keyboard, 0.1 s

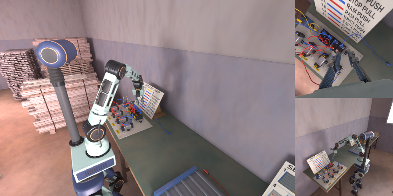R -77 599 1139, 4 95 31, 99 -1 -11, 28. Base. Camera 818, -1 43 90, 100 2 0

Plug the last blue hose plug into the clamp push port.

> d10 r5 s6 k3 q2
